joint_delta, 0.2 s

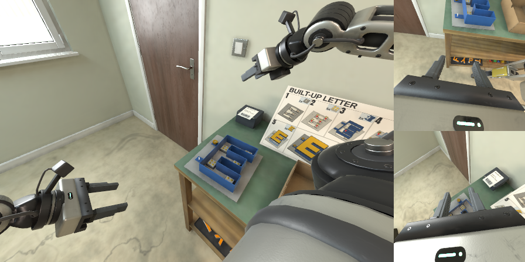R joints 59 125 -48 127 -93 47 35, 362 -489 369, 74 -20 -65, -27 -96 0, 43. L joints 53 40 -69 109 -91 51 -35, 394 -10 139, 1 -77 -64, -100 0 0, 64. Torso joints 462. Base. Head -39 39. Camera 107 -54 526, 60 -49 -63, -63 -77 0

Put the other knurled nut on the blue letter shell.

R501501498500501499498500 L501498499499499500501500 B500500443
